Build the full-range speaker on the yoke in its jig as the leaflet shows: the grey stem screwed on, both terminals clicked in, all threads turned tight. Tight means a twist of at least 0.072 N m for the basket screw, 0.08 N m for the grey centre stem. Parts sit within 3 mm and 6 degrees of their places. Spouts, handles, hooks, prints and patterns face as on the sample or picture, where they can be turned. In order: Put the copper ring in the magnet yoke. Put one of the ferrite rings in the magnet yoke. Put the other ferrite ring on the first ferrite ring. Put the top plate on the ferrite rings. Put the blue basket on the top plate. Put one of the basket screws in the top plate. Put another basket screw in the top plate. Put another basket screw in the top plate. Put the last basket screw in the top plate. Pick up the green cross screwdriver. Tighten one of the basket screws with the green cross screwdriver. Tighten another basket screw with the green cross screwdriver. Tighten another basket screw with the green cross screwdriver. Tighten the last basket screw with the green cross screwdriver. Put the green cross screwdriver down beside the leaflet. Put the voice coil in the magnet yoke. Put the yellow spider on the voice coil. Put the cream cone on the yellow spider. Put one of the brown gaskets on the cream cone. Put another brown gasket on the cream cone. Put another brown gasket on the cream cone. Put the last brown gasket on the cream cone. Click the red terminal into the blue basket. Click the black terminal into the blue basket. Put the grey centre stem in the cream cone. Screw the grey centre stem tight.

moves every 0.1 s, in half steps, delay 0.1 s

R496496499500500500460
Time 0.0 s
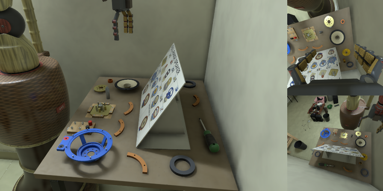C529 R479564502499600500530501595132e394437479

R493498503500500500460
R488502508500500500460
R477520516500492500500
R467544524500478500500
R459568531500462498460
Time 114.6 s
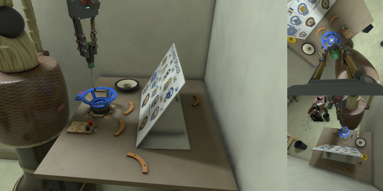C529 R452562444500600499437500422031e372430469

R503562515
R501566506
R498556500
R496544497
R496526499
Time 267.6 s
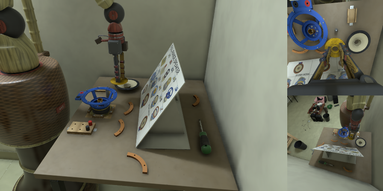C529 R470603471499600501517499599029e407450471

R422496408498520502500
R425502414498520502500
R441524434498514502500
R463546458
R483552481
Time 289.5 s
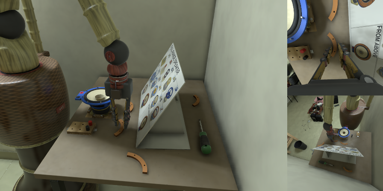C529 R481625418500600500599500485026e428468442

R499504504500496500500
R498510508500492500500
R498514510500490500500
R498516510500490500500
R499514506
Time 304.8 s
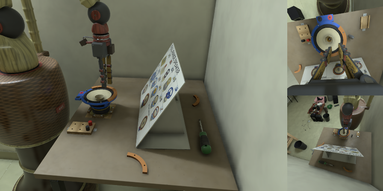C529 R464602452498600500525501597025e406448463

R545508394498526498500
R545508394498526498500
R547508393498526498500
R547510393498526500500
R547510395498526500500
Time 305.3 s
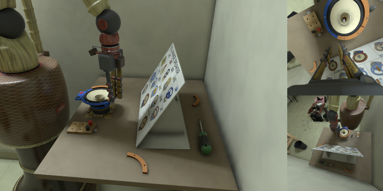C529 R476604426499600501546500589025e416455449

R547510395496526499500
R547508395496526497500
R547508395498526498500
R549508395498526498500
R548512397498526500500
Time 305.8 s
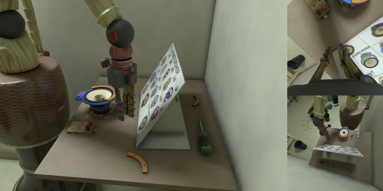C529 R488607399499600501565500576025e425465435

R548518399498530500500
R542528406498530498500
R532552429498520498500
R518572457
R507568483
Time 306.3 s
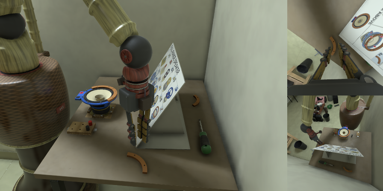C529 R499616377499600501579500561025e435480422

R503546496
R499520504
hold
hold
hold
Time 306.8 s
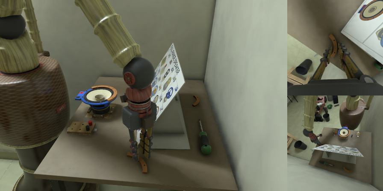C529 R500625375500600500579500561025e437484420

hold
R501498504
R501498506
hold
hold
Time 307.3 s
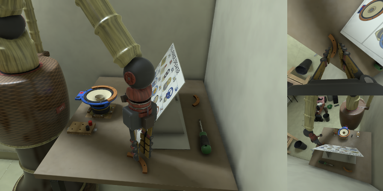C529 R500625376500600500579500561025e437484420

hold
R496506501500502500500
R495516503
R495522503
R498518502
hold
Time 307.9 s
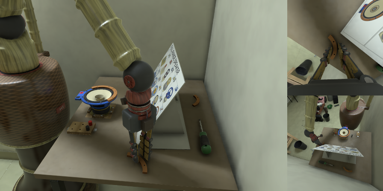C529 R500629376499600500580500560025e438487419

R498500502
hold
R497496504500500500485
hold
hold
hold
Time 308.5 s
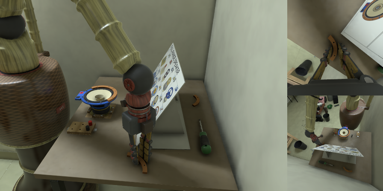C529 R499630376499600501580500560025e438487419

R500496502
hold
hold
hold
hold
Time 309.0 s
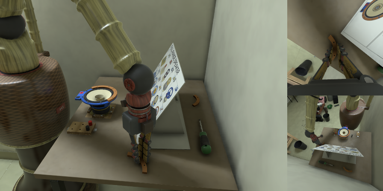C529 R500630376499600501580500560015e438487419

R498496502498500500495
hold
hold
hold
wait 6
R498482502
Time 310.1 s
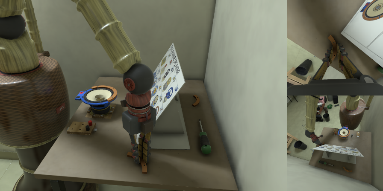C529 R499630376499600500580501560014e438487420

R495466505
R482444521
R468434539
R462440548500494500500
R465458546502482500500
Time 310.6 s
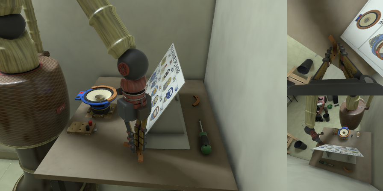C529 R495618382500600499579500561014e431475425

R468476541502462502500
R471482537502444502500
R468482541500434502500
R460480549500434500500
R450476562500432500500
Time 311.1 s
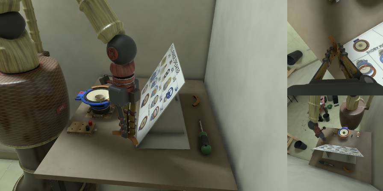C529 R486613392500600500543500590014e425467432

R439476572500432500500
R436476579500432502500
R436478581502432502500
R436476579502430502500
R436476577502430502500
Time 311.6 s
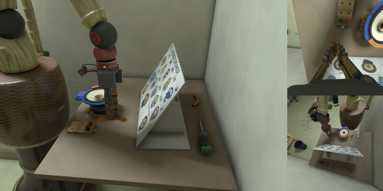C529 R471608412500600499484501599014e414456444

R434476579502430502500
R436476579502430500500
R434476579502430500500
R436476577500430502500
R439478574500432502500
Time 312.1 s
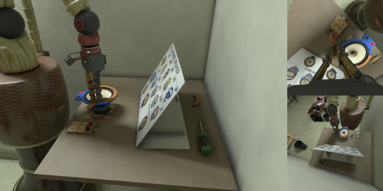C529 R454602432500600499430501571014e399447456

R444480569502432502500
R450484558502434502500
R458486549502436500500
R463490544502442500500
R465494542502454500500
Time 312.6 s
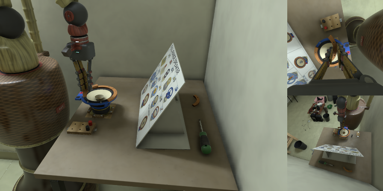C529 R442599446500600499403500522014e387443464

R463510542502474502500
R464526540502490500500
R477532526
R490530510
R498516500
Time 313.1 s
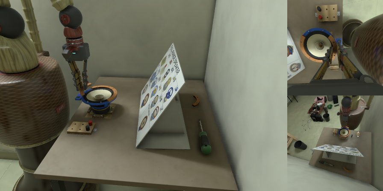C529 R436605454500600500401500510014e388444466

R498506498
hold
hold
hold
hold
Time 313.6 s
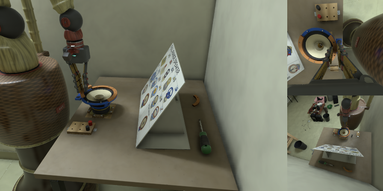C529 R436606454500600500401500511014e389444466

R499498496
hold
hold
hold
R496498499500498500500
R496500499
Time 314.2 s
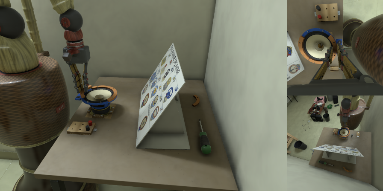C529 R436606454500600500401500510014e389445466

R496506497502498500500
R498508498
R498510498
R496508499
R496504499
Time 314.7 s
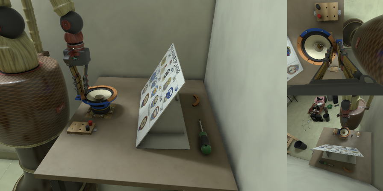C529 R436609454499600501400499509014e392446465

hold
hold
R498498500500500500510
R498498500500500500508
hold
hold
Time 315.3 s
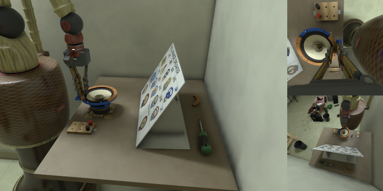C529 R436609454499600500400499509014e392446465

hold
hold
hold
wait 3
R498484500
R504470503
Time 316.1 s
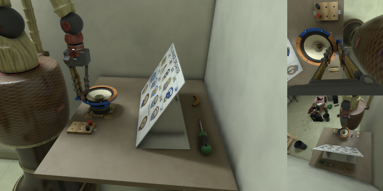C529 R436608454499600500400499509023e391446465

R525456519
R552454538500500500506
R577464555500502500500
R590480564
R595490569502504500500
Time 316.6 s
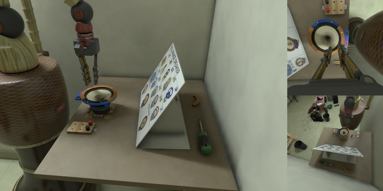C529 R450600464499600499401499510023e393444469

R595494569502504498500
R593496569502504498500
R593498569
R595496567502502498500
R595498567502504498500
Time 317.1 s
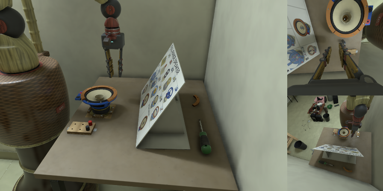C529 R475599482499600499401499513029e409449476

R595498567
R595498569
R593496569502502498500
R593496567502504498500
R593496567
